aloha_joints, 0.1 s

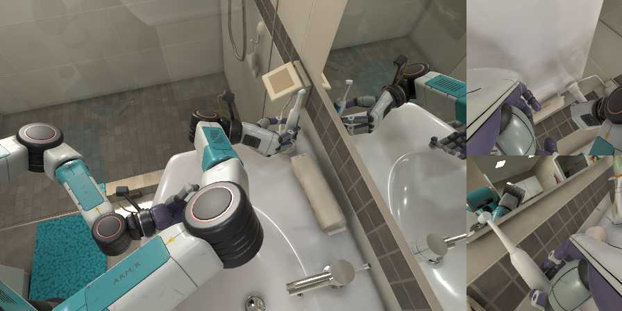R joints 100 28 -124 81 -147 100 20, 697 -313 1018, 88 -36 -32, -37 -93 5, 23, tips 15 28 122, 21 66 123, 5 65 123, -12 60 119, -28 61 108. L joints 62 6 -96 114 -20 -74 -93, 448 -219 1008, 76 -47 44, -32 32 89, 24, tips 16 -18 106, 16 -78 105, 6 -36 87, -9 -32 78, -19 -32 70. Torso joints 394. Camera 263 -408 1633, 41 25 -88, 51 -86 -1
[1.086, 0.105, -1.670, 1.986, -0.346, -1.294, -1.617, 0.25, 0.016, -0.018, 0.106, 0.016, -0.078, 0.105, 0.006, -0.036, 0.087, -0.009, -0.032, 0.078, -0.019, -0.032, 0.070, 1.748, 0.481, -2.167, 1.414, -2.570, 1.740, 0.343, 0.24, 0.015, 0.028, 0.122, 0.021, 0.066, 0.123, 0.005, 0.065, 0.123, -0.012, 0.060, 0.119, -0.028, 0.061, 0.108, 0.394]

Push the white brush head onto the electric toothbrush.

[1.085, 0.106, -1.670, 1.986, -0.346, -1.293, -1.617, 0.25, 0.016, -0.018, 0.106, 0.017, -0.078, 0.105, 0.006, -0.036, 0.087, -0.009, -0.032, 0.078, -0.018, -0.032, 0.070, 1.741, 0.479, -2.168, 1.409, -2.572, 1.738, 0.348, 0.08, 0.016, 0.053, 0.112, 0.020, 0.048, 0.118, 0.005, 0.055, 0.119, -0.012, 0.058, 0.118, -0.028, 0.061, 0.108, 0.394]
